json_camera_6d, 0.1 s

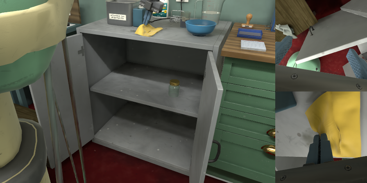R 43 -362 1178, -28 76 59, 84 49 -24, 2. L -515 -366 1106, 0 87 49, 94 -16 29, 110. Camera 1158, 0 -87 -49
{"right": {"position": [0.043, -0.362, 1.178], "rotation": [0.470, -0.428, 0.772, 0.837, 0.493, -0.236], "gripper": 0.002}, "left": {"position": [-0.515, -0.366, 1.106], "rotation": [-0.332, -0.459, 0.824, 0.943, -0.160, 0.291], "gripper": 0.110}}

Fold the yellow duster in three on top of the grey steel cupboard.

{"right": {"position": [0.052, -0.362, 1.173], "rotation": [0.477, -0.424, 0.770, 0.776, 0.615, -0.141], "gripper": 0.000}, "left": {"position": [-0.515, -0.366, 1.107], "rotation": [-0.332, -0.458, 0.825, 0.943, -0.159, 0.291], "gripper": 0.110}}
